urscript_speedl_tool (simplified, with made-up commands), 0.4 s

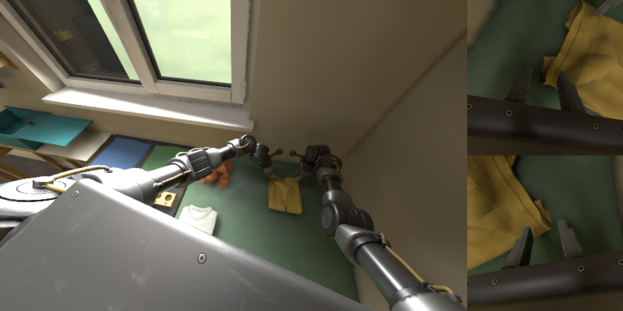R 343 733 417, -8 100 3, 39 0 92, 38. L 210 730 436, 46 88 7, 16 0 -99, 38. Base. Head 22 53. Camera 786, 0 80 60, 100 0 0

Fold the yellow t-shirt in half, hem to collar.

right: speedl(in_tool([-0.005, 0.001, 0.049, 0.00, 0.00, 0.00]), a=5)
right: rq_move(167)
left: speedl(in_tool([-0.020, -0.002, 0.044, 0.00, 0.00, 0.00]), a=5)
left: rq_move(167)
set_base([0.000, 0.000, 0.000])
set_head([0.00, 0.00])
